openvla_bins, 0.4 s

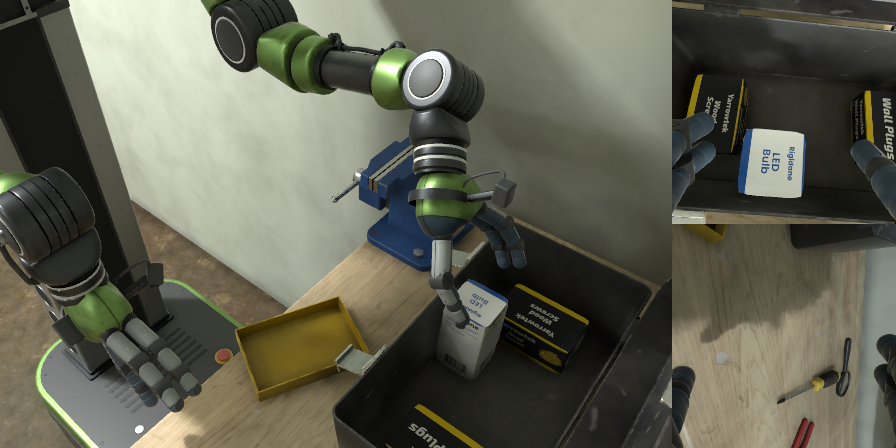R -194 190 676, 59 81 8, 49 -27 -83, 126, tips 0 -75 146, 12 74 147, -12 74 147. L 178 71 718, 45 85 28, -64 53 -55, 99, tips 0 59 146, 12 -58 147, -12 -58 147. Camera 713, -1 -73 -68

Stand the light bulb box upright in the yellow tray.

128 128 128 128 128 128 255 128 128 128 128 128 128 128 128 128 129 124 134 137 121 135 202 128 128 128 128 128 128 128 128 128
